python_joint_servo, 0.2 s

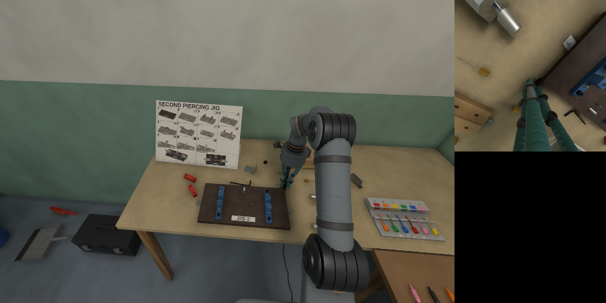R joints 14 -15 43 86 -17 64 79, 622 -32 17, -5 1 -100, -99 11 5, 16. Torso joints 668. Base. Camera 24 176 710, 75 7 -66, 9 -100 0
arm.servo_j([0.247, -0.256, 0.754, 1.493, -0.289, 1.112, 1.382])
arm.gripper.move(0.016)
torso.move(0.668)
base.move(0.000, 0.000, 0.000)

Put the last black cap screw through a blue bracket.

arm.servo_j([0.241, -0.251, 0.720, 1.474, -0.310, 1.174, 1.363])
arm.gripper.move(0.000)
